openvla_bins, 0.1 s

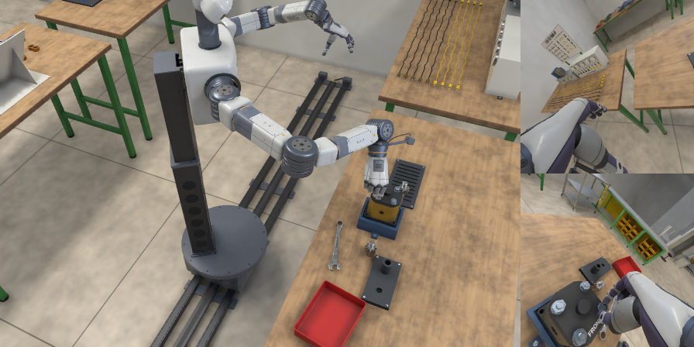R 396 68 1554, 3 69 72, -9 72 -68, 3, tips 16 34 124, 16 60 125, 7 44 66, -10 41 58, -21 40 53. L 330 -519 1953, 3 69 73, -99 14 -9, 96, tips 15 12 123, 21 -106 124, 4 -106 125, -13 -107 122, -28 -104 102. Base. Camera 1372, -3 -69 -73

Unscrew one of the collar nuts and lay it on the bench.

128 128 128 126 98 96 0 128 128 128 128 128 128 128 128 128 128 128 128 128 128 128 128 128 128 128 128 128 255 128 128 128 128 128 128 128 128 128 128 128 128 128 128 128 128 128 128
